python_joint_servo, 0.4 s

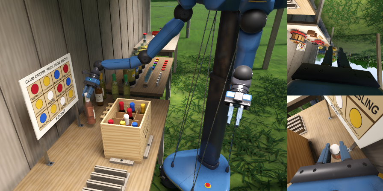R joints 39 35 52 40 -67 112, 658 -511 264, 65 24 -72, 33 -94 -1, 30. L joints 26 -11 142 0 -79 0, 445 390 433, 71 34 -62, -43 90 0, 20. Torso joints 812. Base. Camera 1138 699 922, -55 -69 -47, -78 63 -2
right.servo_j([0.678, 0.609, 0.913, 0.701, -1.164, 1.961])
right.gripper.move(0.030)
left.servo_j([0.454, -0.199, 2.484, 0.007, -1.387, 0.000])
left.gripper.move(0.020)
torso.move(0.812)
base.move(0.000, 0.000, 0.000)

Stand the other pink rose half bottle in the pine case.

right.servo_j([0.668, 0.554, 1.307, 0.670, -1.451, 2.133])
right.gripper.move(0.017)
left.servo_j([0.456, -0.200, 2.483, 0.009, -1.385, -0.002])
